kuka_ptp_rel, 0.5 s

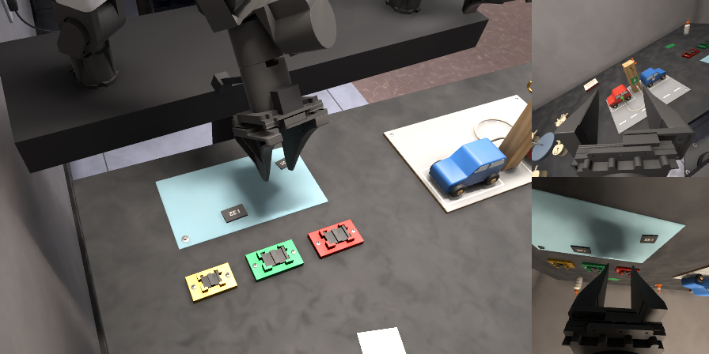R joints 40 1 140 6 110 30, 331 -122 45, 61 6 -79, -8 100 1, 38. L joints -55 -51 171 16 20 120, 281 315 199, 91 -34 -25, -41 -88 -26, 75. Camera 680 -345 522, -55 33 -77, 44 89 6

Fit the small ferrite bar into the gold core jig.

R: PTP_REL {A1 5.63, A2 6.41, A3 -7.63, A4 9.35, A5 -3.44, A6 2.47}
R: GRIP(38.0)
